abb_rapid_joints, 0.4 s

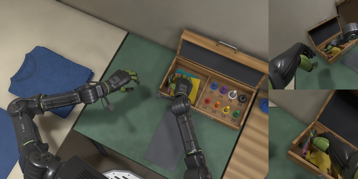R joints 48 15 -53 72 20 -50 45, 646 -40 877, 19 20 -96, 97 11 21, 0, tips 52 88 73, 21 91 125, 4 91 125, -13 91 122, -28 103 103. L joints 44 52 -52 121 31 -45 54, 518 114 1028, 33 -39 -86, -86 24 -45, 23, tips 15 -28 124, 21 -65 125, 4 -66 125, -12 -67 122, -27 -68 110. Torso joints 473. Base. Camera 84 -174 2371, 29 19 -94, 45 -89 -4
T_ROB_R: MoveAbsJ [47.5,15.0,-52.8,71.9,20.0,-50.1,44.7], vmax, fine, tool0;
T_ROB_R: g_MoveTo 0.0;
T_ROB_R: Set_thumb [52.1,88.4,72.9];
T_ROB_R: Set_index [20.8,90.6,125.4];
T_ROB_R: Set_middle [3.6,91.2,125.2];
T_ROB_R: Set_ring [-12.9,91.2,121.6];
T_ROB_R: Set_little [-27.7,103.0,102.9];
T_ROB_L: MoveAbsJ [44.2,52.1,-51.9,120.9,31.4,-45.1,54.5], vmax, fine, tool0;
T_ROB_L: g_MoveTo 22.9;
T_ROB_L: Set_thumb [15.0,-27.7,123.9];
T_ROB_L: Set_index [21.3,-65.4,125.3];
T_ROB_L: Set_middle [4.1,-65.6,125.2];
T_ROB_L: Set_ring [-12.3,-66.5,121.9];
T_ROB_L: Set_little [-27.2,-67.8,109.5];
Set_torso [473.5];
Set_base [0.0,0.0,0.0];

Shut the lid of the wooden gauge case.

T_ROB_R: MoveAbsJ [47.9,15.2,-52.6,72.9,20.4,-51.2,44.6], vmax, fine, tool0;
T_ROB_R: Set_thumb [52.6,88.1,72.9];
T_ROB_R: Set_index [20.7,90.4,125.3];
T_ROB_R: Set_middle [3.6,91.3,125.2];
T_ROB_R: Set_ring [-13.0,91.0,121.6];
T_ROB_R: Set_little [-27.8,104.6,102.5];
T_ROB_L: g_MoveTo 23.0;
T_ROB_L: Set_thumb [15.0,-27.8,123.9];
T_ROB_L: Set_index [21.4,-65.4,125.3];
T_ROB_L: Set_middle [4.1,-65.6,125.3];
T_ROB_L: Set_ring [-12.3,-66.6,122.0];
T_ROB_L: Set_little [-27.1,-67.9,109.5];
